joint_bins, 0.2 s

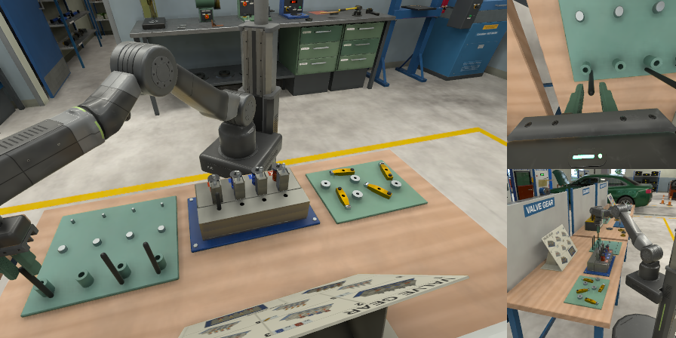R joints 1 62 28 0 89 -40, 778 -78 110, 0 0 -100, -63 77 0, 27. Torso joints 425. Base. Camera 819 437 561, -70 -34 -63, -43 90 -1

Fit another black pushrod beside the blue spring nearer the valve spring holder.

128 129 130 128 125 128 62 128 128 128 128
